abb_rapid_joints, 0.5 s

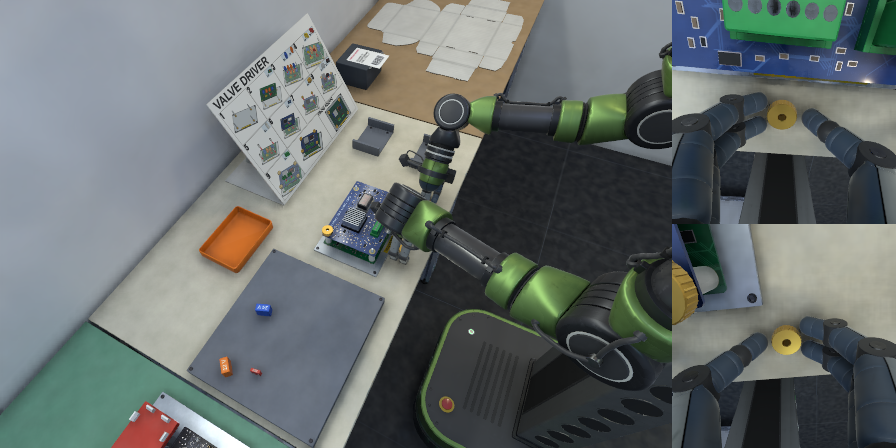R joints -6 -8 89 40 -79 89, 399 -119 -3, 0 -1 -100, -1 -100 1, 27, tips 0 -23 145, 12 22 146, -12 22 147. L joints -22 -4 85 40 -69 101, 399 23 -3, 0 0 -100, 0 -100 0, 29, tips 0 24 146, 12 -22 146, -12 -22 147. Torso joints 816. Base. Camera 283 507 766, 30 -50 -81, -88 -46 -5
T_ROB_R: MoveAbsJ [-6.0,-7.7,88.8,40.1,-79.1,89.2], vmax, fine, tool0;
T_ROB_R: g_MoveTo 27.4;
T_ROB_R: Set_thumb [0.0,-22.8,144.9];
T_ROB_R: Set_index [11.5,21.5,146.2];
T_ROB_R: Set_middle [-11.5,22.1,146.5];
T_ROB_L: MoveAbsJ [-21.6,-4.3,85.3,39.9,-69.2,100.7], vmax, fine, tool0;
T_ROB_L: g_MoveTo 29.3;
T_ROB_L: Set_thumb [0.0,24.2,145.6];
T_ROB_L: Set_index [11.5,-22.3,146.5];
T_ROB_L: Set_middle [-11.5,-22.1,146.7];
Set_torso [816.1];
Set_base [0.0,0.0,0.0];

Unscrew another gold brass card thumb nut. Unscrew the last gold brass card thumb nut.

T_ROB_R: MoveAbsJ [-6.0,-8.9,95.5,39.6,-83.4,92.7], vmax, fine, tool0;
T_ROB_R: g_MoveTo 24.9;
T_ROB_R: Set_thumb [0.0,-20.2,143.9];
T_ROB_R: Set_index [11.5,18.9,145.2];
T_ROB_R: Set_middle [-11.5,18.4,145.6];
T_ROB_L: MoveAbsJ [-21.6,-5.5,92.1,38.7,-73.6,104.4], vmax, fine, tool0;
T_ROB_L: Set_thumb [0.0,23.2,145.6];
T_ROB_L: Set_index [11.5,-23.0,146.4];
T_ROB_L: Set_middle [-11.5,-22.8,146.8];
Set_base [-0.1,0.2,0.0];
